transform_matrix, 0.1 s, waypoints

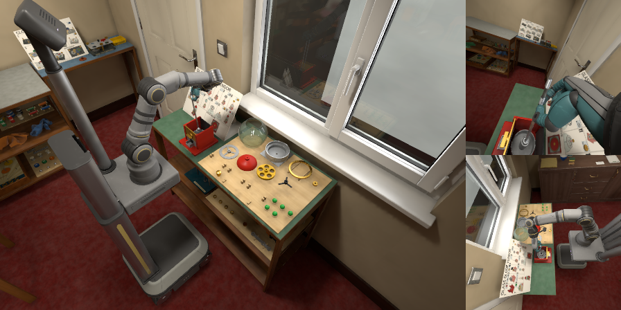R 447 125 1106, -40 15 -90, 34 94 0, 0, tips 15 29 91, 16 45 92, 6 37 54. Base. Camera -182 -845 1920, 47 49 -74, 73 -69 0
matrix: -0.849 0.340 -0.404 0.447 0.307 0.940 0.147 0.125 0.430 0.001 -0.903 1.106; gripper: 0.000; thumb: 0.015 0.029 0.091; index: 0.016 0.045 0.092; middle: 0.006 0.037 0.054
base: 0.000 0.000 0.000

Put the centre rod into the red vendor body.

matrix: -0.847 0.349 -0.402 0.457 0.312 0.937 0.155 0.119 0.431 0.006 -0.902 1.103; gripper: 0.001; thumb: 0.015 0.033 0.088; index: 0.017 0.040 0.089; middle: 0.006 0.037 0.055
base: 0.000 0.001 0.000
